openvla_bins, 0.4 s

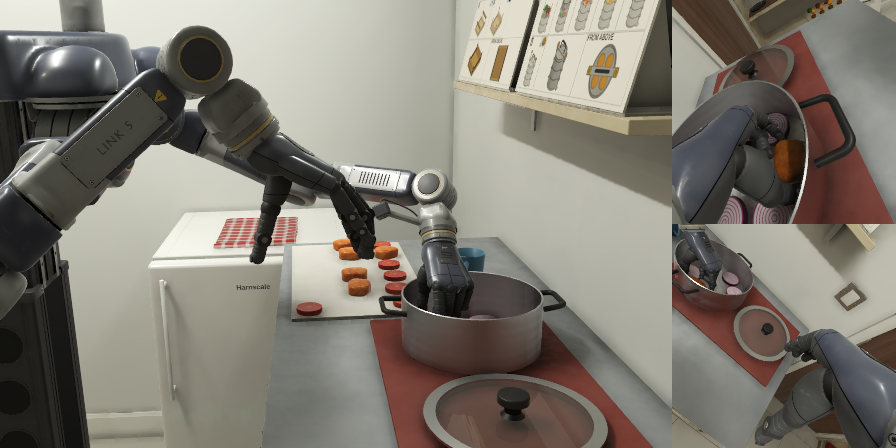R -29 28 769, 2 97 25, 98 -8 20, 96, tips 15 -12 123, 21 106 124, 4 106 125, -13 107 122, -28 104 102. L 154 169 1129, -15 97 21, -22 -24 94, 40, tips 15 -9 125, 15 -84 125, 6 -44 74, -10 -39 64, -22 -40 57. Base. Camera 490, -2 -97 -25

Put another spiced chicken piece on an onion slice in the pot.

128 128 128 128 128 128 255 128 128 128 128 128 128 128 128 128 128 128 128 128 128 128 130 100 121 128 128 128 104 128 128 128 128 128 128 128 128 128 128 128 129 129 128 129 128 128 128
